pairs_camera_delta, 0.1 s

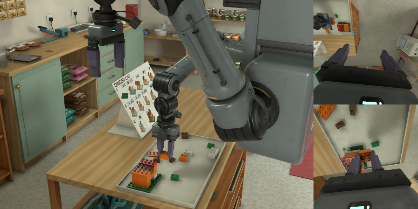R 35 189 1420, 0 92 38, 92 15 -37, 30. L -137 -103 1030, -1 92 38, -53 32 -78, 94. Base. Camera 831, 0 -92 -38

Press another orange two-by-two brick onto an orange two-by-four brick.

R: position x=-47 y=+12 z=-29 rotation rx=-0.1 ry=+0.0 rz=+0.2 grip=-30 | L: position x=+0 y=+0 z=+0 rotation rx=+0.1 ry=+0.0 rz=+0.0 | base forward=+0 left=+0 turn_left=+0.0
